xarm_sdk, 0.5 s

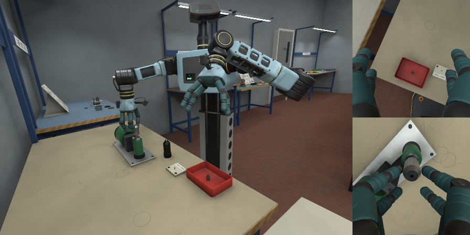R 515 -102 156, 0 0 -100, 85 52 0, 29, tips 18 -23 131, 19 23 131, -19 22 131, -19 -22 131. L 505 266 280, 55 4 -83, 7 -100 0, 112, tips 19 66 131, 19 -66 131, -19 -66 131, -19 66 131. Base. Camera 948 521 399, -74 -62 -27, -63 78 -6
right.set_servo_cartesian([514.8, -102.5, 156.0, -179.9, -0.1, 121.3])
right.set_gripper_position(221)
right.move_thumb(18.3, -22.6, 131.1)
right.move_index(18.6, 22.7, 131.3)
right.move_middle(-18.6, 22.3, 130.8)
right.move_ring(-18.6, -22.4, 130.9)
left.set_servo_cartesian([504.5, 266.1, 280.4, -179.9, -33.8, 4.1])
left.set_gripper_position(850)
left.move_thumb(18.6, 66.0, 130.9)
left.move_index(18.6, -66.0, 131.2)
left.move_middle(-18.6, -65.7, 131.3)
left.move_ring(-18.6, 65.8, 131.2)
base.move(0.0, 0.0, 0.0)

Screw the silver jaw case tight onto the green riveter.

right.set_servo_cartesian([523.3, -82.9, 155.7, -179.9, -0.3, 192.3])
right.set_gripper_position(226)
right.move_thumb(18.3, -22.5, 131.1)
right.move_index(18.6, 22.8, 131.2)
right.move_middle(-18.6, 22.4, 130.7)
right.move_ring(-18.6, -22.6, 130.8)
left.set_servo_cartesian([504.2, 266.3, 280.6, -179.9, -33.8, 4.1])
left.move_thumb(18.6, 66.2, 130.8)
left.move_index(18.6, -66.2, 130.7)
left.move_middle(-18.6, -65.7, 131.2)
left.move_ring(-18.6, 66.2, 131.1)
base.move(0.0, 0.1, 0.0)
